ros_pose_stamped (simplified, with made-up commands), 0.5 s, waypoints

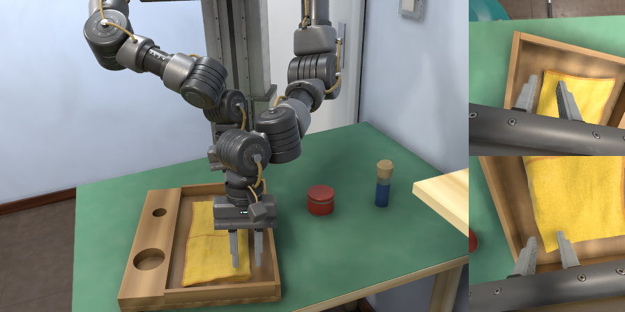R 383 144 46, 16 15 -98, 31 -94 -9, 31. L 588 216 48, 22 3 -98, 31 -95 4, 31. Camera 1144 418 601, -82 -30 -49, -30 95 -9
right_pose: {position: {x: 0.3829, y: 0.1437, z: 0.0460}, orientation: {x: -0.982, y: -0.154, z: -0.090, w: 0.062}}
right_gripper: {position: 0.0306}
left_pose: {position: {x: 0.5883, y: 0.2163, z: 0.0480}, orientation: {x: 0.981, y: 0.160, z: 0.109, w: 0.005}}
left_gripper: {position: 0.0309}

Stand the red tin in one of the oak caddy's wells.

right_pose: {position: {x: 0.3684, y: 0.1086, z: 0.1031}, orientation: {x: -0.982, y: -0.154, z: -0.091, w: 0.062}}
right_gripper: {position: 0.0698}
left_pose: {position: {x: 0.5828, y: 0.2295, z: 0.1129}, orientation: {x: 0.980, y: 0.163, z: 0.112, w: 0.002}}
left_gripper: {position: 0.0818}
